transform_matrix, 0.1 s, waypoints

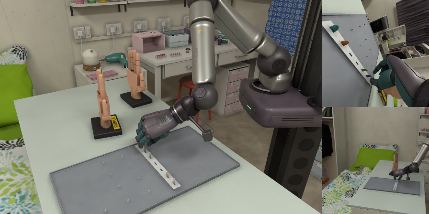R 530 247 47, 40 -37 -83, 83 54 16, 5, tips 15 32 125, 16 61 125, 6 43 75, -10 40 66, -21 39 59. Base. Camera 503 921 528, -3 -89 -46, -100 3 0
matrix: -0.389 0.828 0.404 0.530 0.756 0.537 -0.373 0.247 -0.526 0.161 -0.835 0.047; gripper: 0.005; thumb: 0.015 0.032 0.125; index: 0.016 0.061 0.125; middle: 0.006 0.043 0.075; ring: -0.010 0.040 0.066; little: -0.021 0.039 0.059
base: 0.000 0.000 0.000

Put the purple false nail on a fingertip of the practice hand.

matrix: -0.390 0.827 0.406 0.530 0.755 0.539 -0.373 0.247 -0.527 0.161 -0.834 0.040
